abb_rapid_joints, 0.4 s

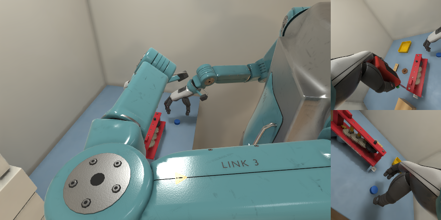R joints 0 41 -20 121 18 -65 32, 400 -267 73, 0 0 -100, 100 8 0, 70, tips 15 4 125, 24 89 125, 7 89 125. L joints 89 26 -89 112 51 -67 61, 468 -8 274, 3 -5 -100, -85 53 -6, 36, tips 13 -17 124, 24 -68 126, 8 -68 126. Torso joints 371. Base. Camera 254 418 657, 22 -74 -63, -96 -29 0
T_ROB_R: MoveAbsJ [-0.1,41.3,-19.6,120.6,18.0,-65.0,32.1], vmax, fine, tool0;
T_ROB_R: g_MoveTo 70.4;
T_ROB_R: Set_thumb [15.3,3.8,124.6];
T_ROB_R: Set_index [24.1,88.7,125.2];
T_ROB_R: Set_middle [6.7,89.5,125.4];
T_ROB_L: MoveAbsJ [88.6,25.9,-88.6,111.7,51.1,-67.0,60.9], vmax, fine, tool0;
T_ROB_L: g_MoveTo 35.6;
T_ROB_L: Set_thumb [12.9,-17.3,124.2];
T_ROB_L: Set_index [23.9,-67.5,125.7];
T_ROB_L: Set_middle [7.9,-68.2,125.6];
Set_torso [371.1];
Set_base [0.0,0.0,0.0];

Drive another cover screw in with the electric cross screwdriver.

T_ROB_R: g_MoveTo 70.7;
T_ROB_R: Set_thumb [15.4,4.4,124.7];
T_ROB_R: Set_index [24.0,88.8,125.1];
T_ROB_L: MoveAbsJ [87.8,26.2,-88.9,111.9,50.1,-66.6,61.1], vmax, fine, tool0;
T_ROB_L: g_MoveTo 20.7;
T_ROB_L: Set_thumb [17.8,-50.3,115.2];
T_ROB_L: Set_index [20.9,-48.5,119.4];
T_ROB_L: Set_middle [5.3,-49.2,117.2];
Set_base [0.0,0.1,0.0];
